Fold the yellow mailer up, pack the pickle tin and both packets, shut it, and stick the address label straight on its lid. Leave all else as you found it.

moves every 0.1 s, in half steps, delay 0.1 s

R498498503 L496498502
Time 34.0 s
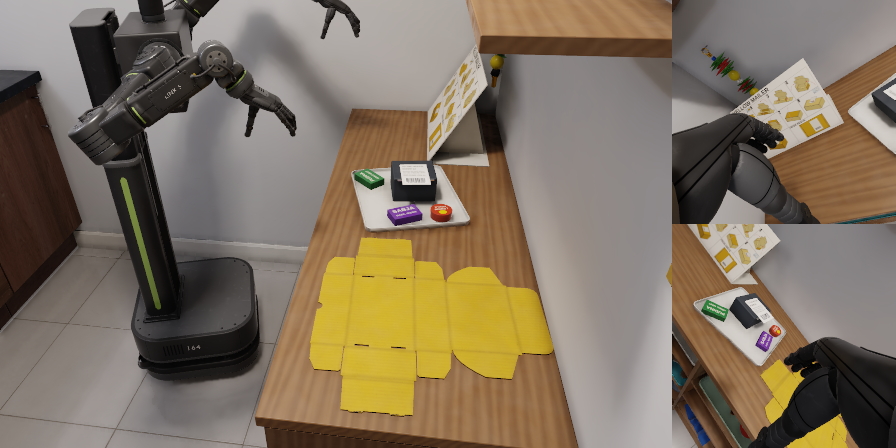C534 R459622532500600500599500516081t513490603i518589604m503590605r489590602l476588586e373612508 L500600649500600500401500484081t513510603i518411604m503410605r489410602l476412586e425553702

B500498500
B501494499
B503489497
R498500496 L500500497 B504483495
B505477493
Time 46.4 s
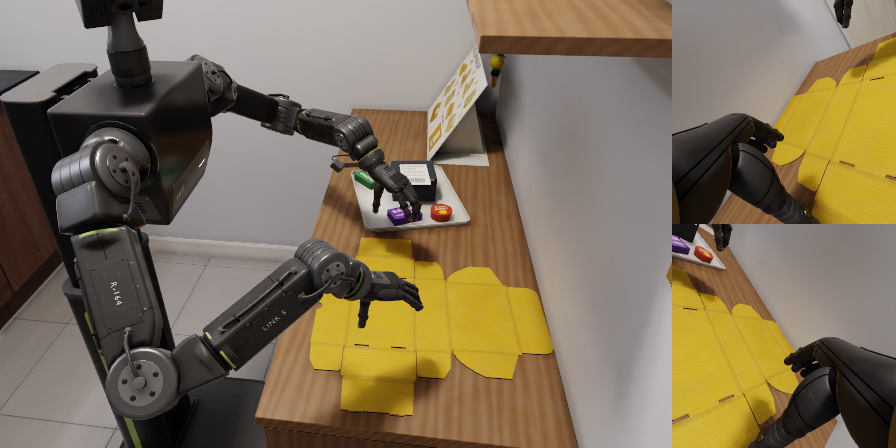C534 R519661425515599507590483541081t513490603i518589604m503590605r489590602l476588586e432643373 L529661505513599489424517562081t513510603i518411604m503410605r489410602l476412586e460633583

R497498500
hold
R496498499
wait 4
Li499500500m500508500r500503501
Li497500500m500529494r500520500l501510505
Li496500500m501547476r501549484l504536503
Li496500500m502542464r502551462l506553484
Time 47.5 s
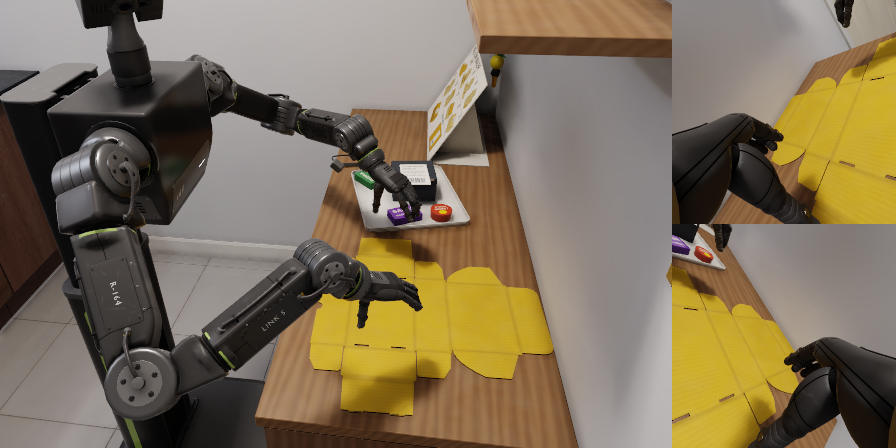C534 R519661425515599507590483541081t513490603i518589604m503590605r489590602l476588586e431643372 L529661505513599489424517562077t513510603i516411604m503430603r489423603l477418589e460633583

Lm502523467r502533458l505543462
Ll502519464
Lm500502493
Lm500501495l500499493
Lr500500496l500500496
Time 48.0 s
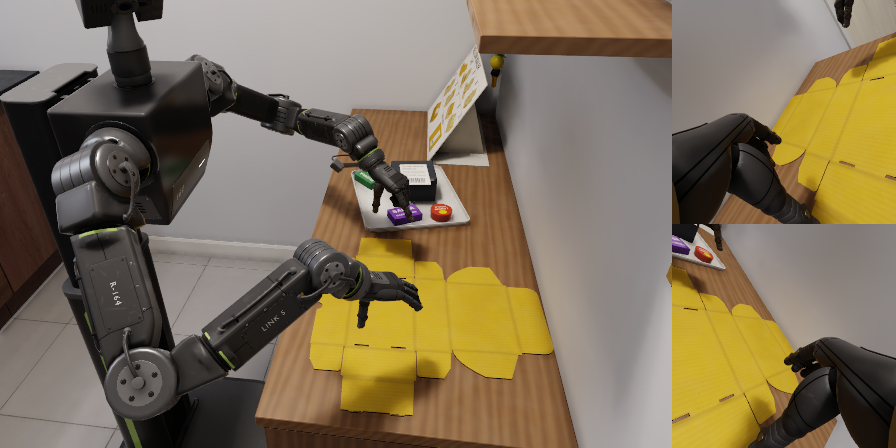C534 R519661425515599507590483541081t513490603i518589604m503590605r489590602l476588586e431643373 L529661505513599489424517562060t513511603i513412604m505463565r492467560l482468553e460633583

Ri499500500m500492500r500497501 Lm500500498
Ri497500500m500471494r500480500l501490505 Lr500500498
Ri496500500m501453476r501451484l504464503 Lr500500499
Ri496500500m502458464r502449462l506447484
Rm502477467r502467457l505457462
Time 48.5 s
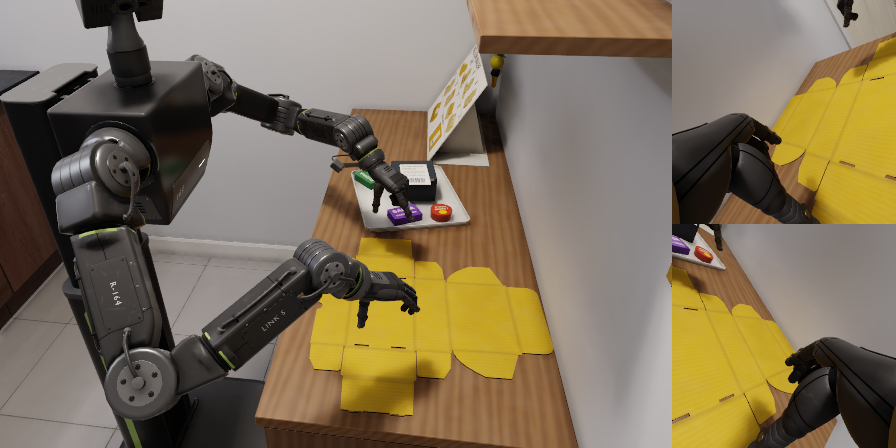C534 R519661425515599507590483541067t513490603i514589604m503550592r490553596l479564592e431643372 L529661505513599489424517562060t513511603i513412604m505464562r492467556l482468550e460633583

Rm501493482l502481463
Rm500498493l500498478
Rm500499495l500501493
R499502507498498499500t500503501i500496501r500501497 L503502500t500496501i500504501
R506510525497494500500t500508501i500491498 L517512498500502500500t500492501i500509498
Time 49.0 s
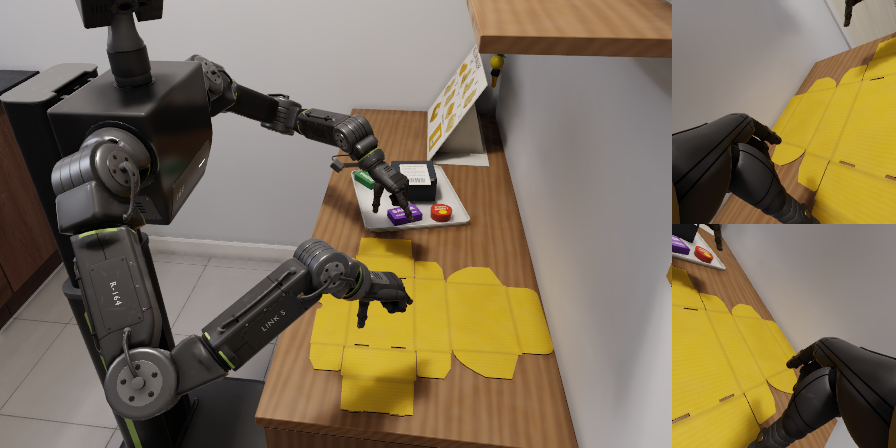C534 R519661425515599507590483541060t513490603i513587604m505536564r492533558l482533551e431643373 L529661505513599489424517562060t513511603i513413604m505464562r492467556l482468550e460633583

R513522545496490505500t500511497i500488492l500500499 L535524497498506499500t500489497i500512492
R519532560495488506500t500511492i500490489r500500499 L552534495498508499500t500488491i500510489
R522536570495486506500t500511488i500491488 L561540494498510499500t500488487i500509488
R522538573494484508500t500511489i500496494 L563544493500510497500t500491489i500503494
R522538573494484508500t500505493i500497496 L561546494500510497500t499496494i500503496
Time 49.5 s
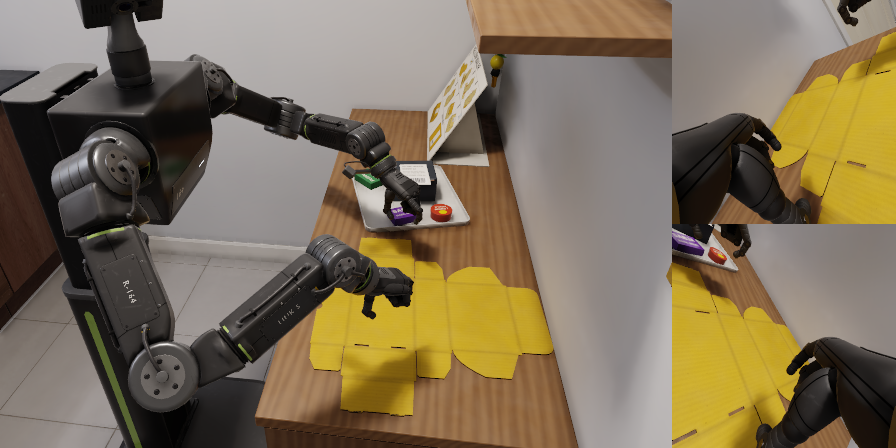C534 R522667435511599505587488548034t513506595i513570593m505536562r492534556l482533550e440646381 L538667504513598488427517566033t513493595i513430593m505464562r492467556l482468550e465635577

R523542571494484508500t500504497i500497499 L558548494500510497500t500499499i500500499
R524550564494484508500t500503499 L552554495498510499500t500494500i501508497m500500498r500499498l501499499
R525560550494484508500t500504499i501496499r500500499 L546560496500510497500t500498500i500502500m500500499r500499499l501500500
R526568532494484508500t500501500i500499500 L537564498500510497500t500492498i501507498m500500498r500499498l500500499
R522566517495486506500 L527562498500510497500t500502499i499497501m500500501r500500501l500500501
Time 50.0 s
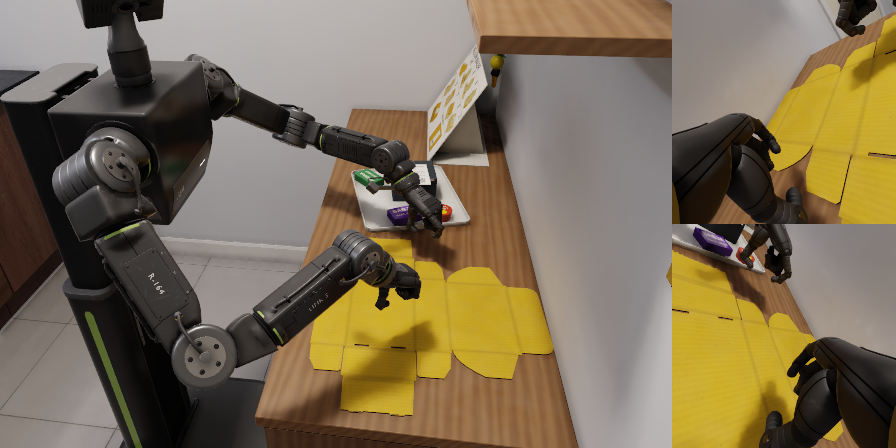C534 R528678448504600502581496559025t513513590i513565591m505536562r492534555l482533550e449648392 L550679502512598486433518571025t513487591i513435591m505464561r492466555l482467549e470638569

R518556506496488505500 L517552498500508497500
R510534500r500500501 L508532499
hold
R498504499 Li500499500
hold
